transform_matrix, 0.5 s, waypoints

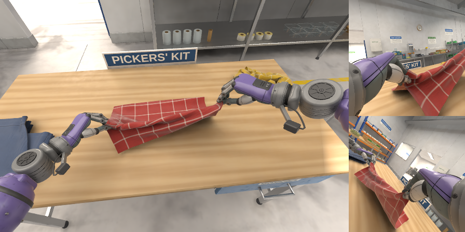R 460 -190 1011, 35 39 -85, 57 64 52, 0, tips 15 44 124, 22 56 127, 5 44 122, -12 47 122. L 470 194 911, 42 -64 -64, -78 11 -61, 0, tips 15 -43 125, 22 -53 126, 5 -48 125, -13 -47 122. Base. Head -5 52. Camera 123 -6 1384, 61 -5 -79, -9 -100 0
right matrix: -0.747 0.568 0.345 0.460 0.665 0.636 0.393 -0.190 0.004 0.523 -0.852 1.011; gripper: 0.000; thumb: 0.015 0.044 0.124; index: 0.022 0.056 0.127; middle: 0.005 0.044 0.122; ring: -0.012 0.047 0.122
left matrix: -0.463 -0.782 0.417 0.470 -0.759 0.107 -0.643 0.194 0.458 -0.614 -0.643 0.911; gripper: 0.000; thumb: 0.015 -0.043 0.125; index: 0.022 -0.053 0.126; middle: 0.005 -0.048 0.125; ring: -0.013 -0.047 0.122
base: 0.000 0.000 0.000
head: -0.086 0.908

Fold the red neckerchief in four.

right matrix: -0.767 0.554 0.323 0.427 0.641 0.661 0.390 -0.189 0.002 0.506 -0.862 0.982; thumb: 0.021 0.081 0.102; index: 0.019 0.029 0.113; middle: 0.005 0.040 0.118
left matrix: -0.564 -0.749 0.348 0.455 -0.733 0.260 -0.628 0.194 0.380 -0.609 -0.696 0.903; thumb: 0.021 -0.087 0.100; index: 0.018 -0.024 0.111; middle: 0.005 -0.037 0.118
head: -0.089 0.906
